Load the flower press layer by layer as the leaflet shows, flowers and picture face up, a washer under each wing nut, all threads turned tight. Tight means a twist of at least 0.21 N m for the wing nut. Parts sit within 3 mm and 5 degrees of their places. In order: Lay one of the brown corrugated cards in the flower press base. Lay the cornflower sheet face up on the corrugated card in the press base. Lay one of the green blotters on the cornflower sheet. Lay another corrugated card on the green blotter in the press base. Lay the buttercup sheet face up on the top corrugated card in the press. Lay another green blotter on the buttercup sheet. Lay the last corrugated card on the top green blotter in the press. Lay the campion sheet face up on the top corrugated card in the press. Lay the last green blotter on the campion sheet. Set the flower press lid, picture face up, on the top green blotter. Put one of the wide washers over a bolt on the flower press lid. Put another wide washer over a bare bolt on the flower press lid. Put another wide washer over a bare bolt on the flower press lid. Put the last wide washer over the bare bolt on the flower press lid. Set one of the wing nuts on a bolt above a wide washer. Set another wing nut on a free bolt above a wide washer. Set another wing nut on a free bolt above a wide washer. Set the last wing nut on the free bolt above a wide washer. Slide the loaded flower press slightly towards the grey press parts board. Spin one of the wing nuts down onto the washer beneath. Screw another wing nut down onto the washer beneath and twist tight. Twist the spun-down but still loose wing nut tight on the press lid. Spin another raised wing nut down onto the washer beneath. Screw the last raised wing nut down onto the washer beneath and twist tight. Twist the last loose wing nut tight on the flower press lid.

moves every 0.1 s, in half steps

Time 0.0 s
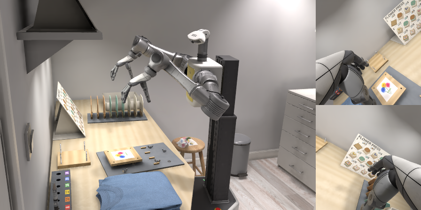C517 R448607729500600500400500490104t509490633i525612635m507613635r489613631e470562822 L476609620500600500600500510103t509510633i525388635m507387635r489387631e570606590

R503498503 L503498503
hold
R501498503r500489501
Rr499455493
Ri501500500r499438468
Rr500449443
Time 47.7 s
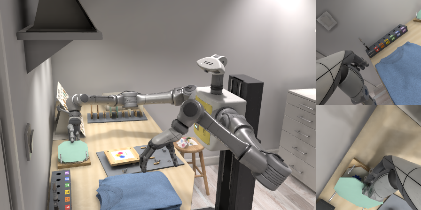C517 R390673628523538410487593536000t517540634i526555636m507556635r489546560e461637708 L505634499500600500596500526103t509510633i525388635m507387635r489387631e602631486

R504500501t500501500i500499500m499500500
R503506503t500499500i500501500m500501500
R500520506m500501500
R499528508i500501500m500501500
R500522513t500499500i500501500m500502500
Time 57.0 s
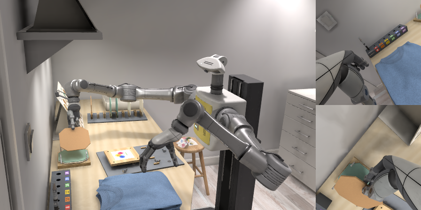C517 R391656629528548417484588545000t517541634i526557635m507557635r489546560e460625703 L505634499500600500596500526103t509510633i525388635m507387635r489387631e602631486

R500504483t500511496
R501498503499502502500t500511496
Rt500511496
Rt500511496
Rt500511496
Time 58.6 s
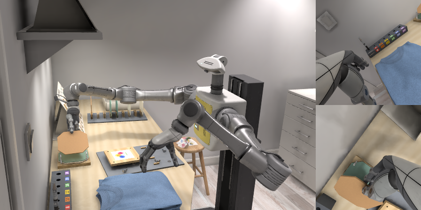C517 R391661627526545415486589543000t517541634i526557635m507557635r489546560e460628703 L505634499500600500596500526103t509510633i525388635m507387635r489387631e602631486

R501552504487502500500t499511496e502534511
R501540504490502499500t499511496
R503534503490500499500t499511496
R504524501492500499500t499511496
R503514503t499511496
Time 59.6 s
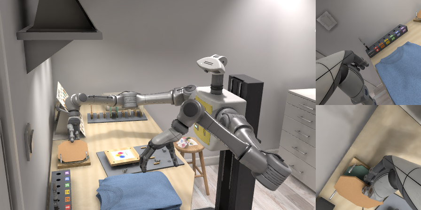C517 R391672627525537410488593535000t517541634i526557635m507557635r489546560e461637706 L505634499500600500596500526103t509510633i525388635m507387635r489387631e602631486

Rt500506499i499497499m500497499
R503500503t500500501i500500501m500499500
R503508503t500499500i500501500m500501500
R502520507
R500526511t500500499i500501499m500501499
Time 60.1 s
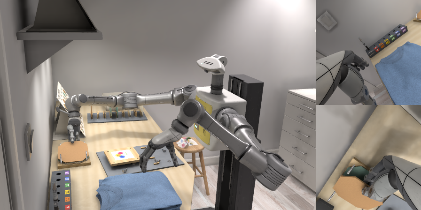C517 R391674628525537411488593535003t517539634i526558636m507558635r489546560e461638706 L505634499500600500596500526103t509510633i525388635m507387635r489387631e602631486

R499522515t500499500i500502500m500502500
R498514518t499495500i500505500m500505500r500500501
R497506520t499491500i500510500m500510500r500498505
R496502524t499493500i500509500m500512501r500497507
R495494526t499497500r500498507
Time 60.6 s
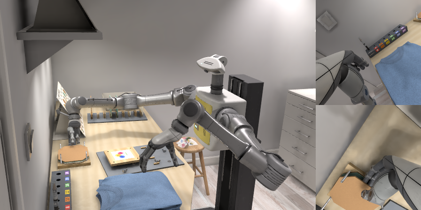C517 R389678632525537410488593535017t516533634i526566635m507566635r489545563e462639708 L505634499500600500596500526103t509510633i525388635m507387635r489387631e602631486

R493482531m500503500r500499506
R490468541m500499500
R495452551502498501500
R507436558502494505500
R525438566505488510500
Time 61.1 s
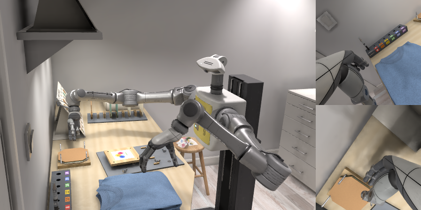C517 R388668644526538411486592536022t515531634i526569636m507570635r489543571e462634714 L505634499500600500596500526103t509510633i525388635m507387635r489387631e602631486

R542450579508482513500
R552460586511480517500e527482590
R555464590511478517500r500500501e536480591
R555464590511478517500e536478583
R554466587511478517500
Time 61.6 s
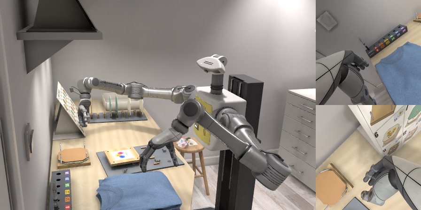C517 R399659664533550420467586540022t515531634i526569636m507570635r489543571e471629739 L505634499500600500596500526103t509510633i525388635m507387635r489387631e602631486

R557464586511476517500
R557466586511476517500
R556464588511478517500
R556464588513478517500
R556464588513478517500
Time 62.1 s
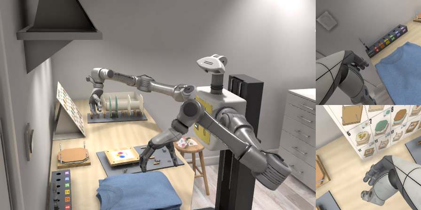C517 R416649691538566435443572540022t515531634i526569635m507570635r489543572e485621760 L505634499500600500596500526103t509510633i525388635m507387635r489387631e602631486

R555464585511478517500
R555464585511478517500
R557464586511478517500
R557464586511478517500
R557464586512478515500
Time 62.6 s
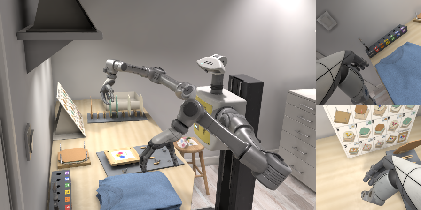C517 R431640715537579451425557533022t515531634i526569636m507569635r489543572e506609776 L505634499500600500596500526103t509510633i525388635m507387635r489387631e602631486

R557464586514478515500
R557464584513478517500
R557464584510478519500
R559464585511480517500e614392490
R557464586513480517500e605410480
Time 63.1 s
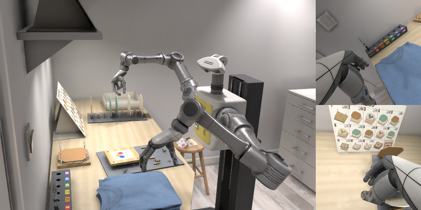C517 R446631739532589468411540522022t515531634i526569636m507569635r489543572e537583780 L505634500500600500596500526103t509510633i525388635m507387635r489387631e602631486

R555468585512478519500
R550478588512478519500
R539490588512476519500
R524506587514474520500
R509522588513472522500
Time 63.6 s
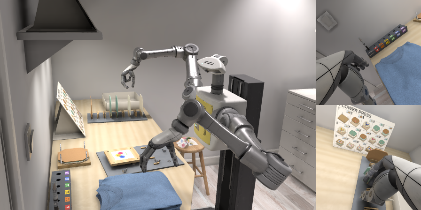C517 R456628763519597484402520505022t515531634i526569636m507569635r489543572e559571775 L505634499500600500596500526103t509510633i525388635m507387635r489387631e602631486

R496538588515470522500
R490548588515468524500
R490558575513472522500
R493572557511480517500
R495560532507488509500
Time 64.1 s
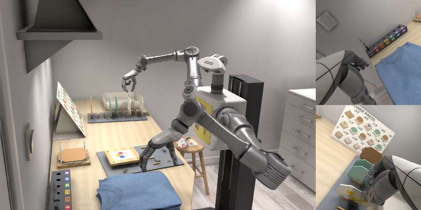C517 R453640784503600497402503482022t515531634i526569636m507569635r489543572e561576778 L505634500500600500596500526103t509510633i525388635m507387635r489387631e602631486

R500530513505494504500
R501506503
hold
R503498499
hold
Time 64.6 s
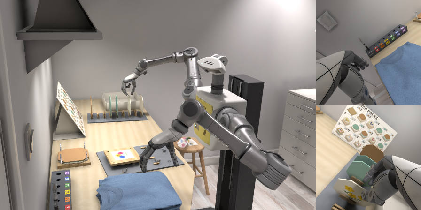C517 R452647787500600500402500478022t515531634i526569635m507569635r489543572e560577779 L505634499500600500596500526103t509510633i525388635m507387635r489387631e602631486

hold
hold
hold
R503498497
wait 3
R500522500t501503500i500496500m500496500
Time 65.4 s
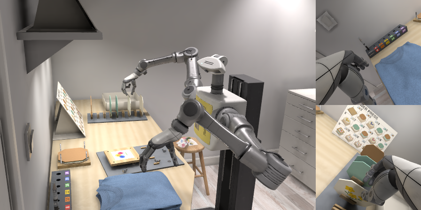C517 R453647786500600500402500478022t515531634i526569636m507569635r489543572e560577779 L505634499500600500596500526103t509510633i525388635m507387635r489387631e602631486

R500542500t501505500i500495500m500495500
R502536501497500501500i500494500m500495500
R502514501t501504500i500494500m500495500
R502502501t501504500i500494500m500495500
Ri500494500m500494500
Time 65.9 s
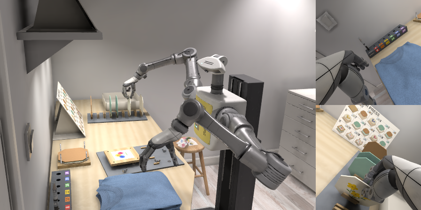C517 R452653787500600499402500478007t516538634i526561636m507562636r489543572e559578779 L505634500500600500596500526103t509510633i525388635m507387635r489387631e602631486

R503498499t501504501i500494500m500494500
R503492499t501504500m500495499
R503456497501502498500t500501499m500499499
R504418489499504496500t501506497i498496498m500498498r500500499
R510412461495514490500t501511497i498494498m499496498r500500497
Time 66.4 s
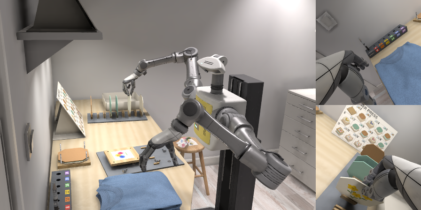C517 R453645785501600499402501480000t517540634i526556636m507557635r489543571e561577778 L505634500500600500596500526103t509510633i525388635m507387635r489387631e602631486

R513426433490524481500t501514496i498494498m499494498
R514438418487528478500t501513496i498494497r500500497
R512446417487530478500t501513496i498492497m500493497r500500497
R506456417487528478500t501513496r500500497
R496468416487526478500t501513496r500501497
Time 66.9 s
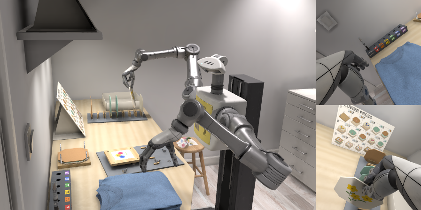C517 R456629766517598488401517502000t517541634i526556636m507556635r489543567e560571775 L505634499500600500596500526103t509510633i525388635m507387635r489387631e602631486

R483484416488524481500t501513495m499494497r500501497
R471498413489524483500t501513495r500501497
R461512412489522483500t501513495r500501497
R457520413489520483500t501513496
R454522414488520485500t501513496r500501498
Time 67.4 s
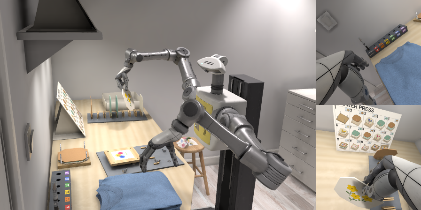C517 R448628739530591472410537522000t517541634i526555636m507556635r489545562e540579778 L505634499500600500596500526103t509510633i525388635m507387635r489387631e602631486

R454522414490520486500t501513496r500501499
R455524412490520486500t501513495r500501499
R454524409490520486500t500513495
R454522409490520486500t500513495
R454522407490520486500t500513496
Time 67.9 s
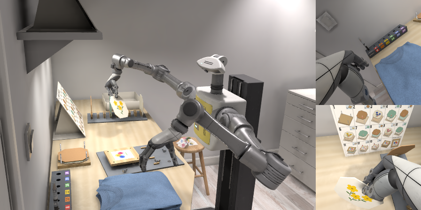C517 R435635715535583457421551534000t517541634i526555636m507556635r489546560e507610776 L505634500500600500596500526103t509510633i525388635m507387635r489387631e602631486

R456522408491518484500t500513496
R457524411491518484500t500513496i498493497
R455524412492520487500t500513495
R457524413492520487500t500513495
R457522413490520486500t500513495e441508434 Le500498500
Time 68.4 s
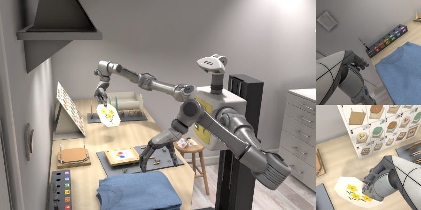C517 R422641689538574444437565543000t517541634i526555636m507556635r489546560e484621759 L505634499500600500596500526103t509510633i525388635m507387635r489387631e602631486

R457522411490520486500t500513496e447496434
R457522413489520488500t500513496e446508430
R455522412489522488500t500513496e450516427
R455522412490522486500t500513496
R457522413492520487500t500513496
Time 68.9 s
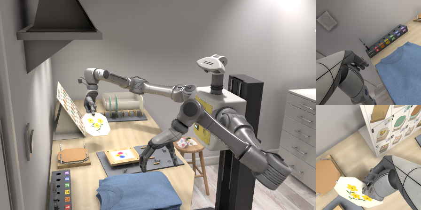C517 R409647663536563431456577547000t517541634i526555636m507556635r489546560e470622739 L505634499500600500596500526103t509510633i525388635m507387635r489387631e602631486

R456524414492520487500t500513496
R457524413490522486500t500513495
R457522413489522488500t500513495
R456524414489522488500t500513495
R455524416489520488500t500513496
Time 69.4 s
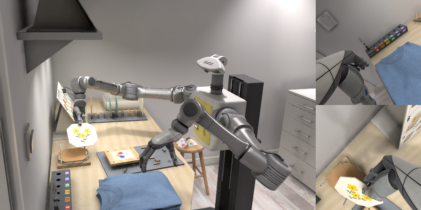C517 R397654638531552420477585547000t517541634i526555636m507556635r489546560e461626714 L505634499500600500596500526103t509510633i525388635m507387635r489387631e602631486

R460520422491520488500t500513496
R476512453494514494500t500513496
R492504487t500513496i498494498
R498498506t499513496
Rt499513495
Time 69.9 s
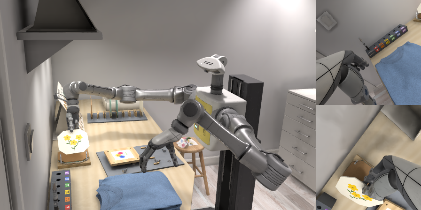C517 R391657626526547416486588545000t517541634i526556636m507556635r489546560e459626701 L505634499500600500596500526103t509510633i525388635m507387635r489387631e602631486

Rt499513495i498493497
Rt499513495
Rt499513496
Rt499513496
R502498505t499513496
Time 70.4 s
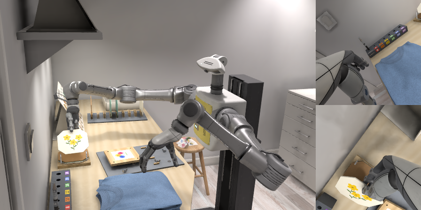C517 R391657627526547416486588545000t517541634i525556636m507556635r489546560e459626701 L505634499500600500596500526103t509510633i525388635m507387635r489387631e602631486

R504498508t499513496i499493498m499495498
Rt499513496
Rt499513495
Rt499513495m500494497
Rt499513495
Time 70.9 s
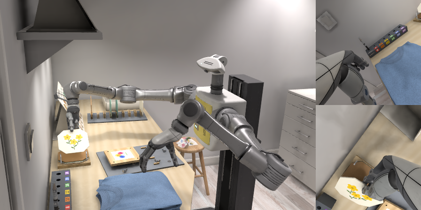C517 R391656627526547416486588545000t517541634i526555636m507556636r489546560e460626702 L505634499500600500596500526103t509510633i525388635m507387635r489387631e602631486

R501502503496502499500t499513495
R500510506487508495500t499513495
R499524510483510494500t499513495
R499540508489506496500t499513496i498494498
R503546503492502497500t499513496
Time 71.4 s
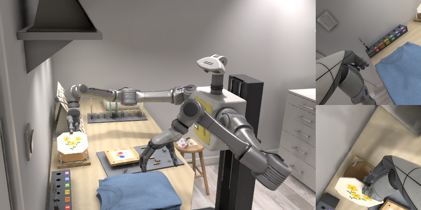C517 R390662628523539411491592538000t517541634i526555636m507556635r489546560e460631705 L505634499500600500596500526103t509510633i525388635m507387635r489387631e602631486

R504542501492500497500t499513496
R502534501492500499500t499514496
R503530503492500499500t499514496
R502522505492500497500t499514495
R501512504t499514495
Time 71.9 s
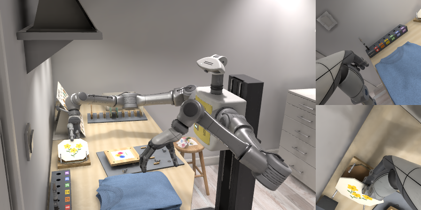C517 R390671628524532408493595531000t517541635i526555636m507556635r489546560e461638706 L505634499500600500596500526103t509510633i525388635m507387635r489387631e602631486

R501502503t499514495
Rt499513495
Rt499513495
Rt499514495m499495498
Rt499514495
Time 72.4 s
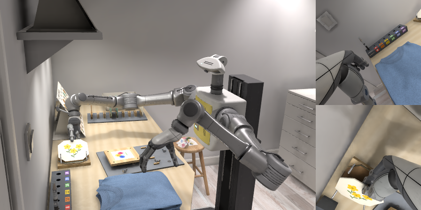C517 R390672628524531408493595531000t517541634i526555636m507556635r489546560e461639706 L505634499500600500596500526103t509510633i525388635m507387635r489387631e602631486

R502500501t499508498i499497499m500497499
Rt500501500i500499500m500499500
R501506503t500499500i500501500m500501500
R500518506
R499524508t500500499i500501500m500501499
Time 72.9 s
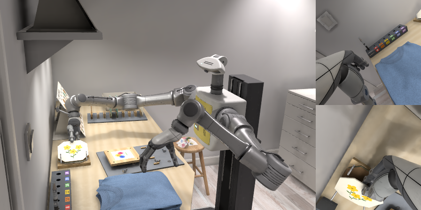C517 R390674628524531408493595531002t517539635i526556636m507557636r489546560e462640706 L505634499500600500596500526103t509510633i525388635m507387635r489387631e602631486

R500520513t500499500i500501500m500502500
R498514516t499496500i500505500m500504500
R497508520t499493500i499510500m500509500r500498505
R496502524t499491500i500515501m500514500r500497507
R495494526t499495500i500509500r500498507
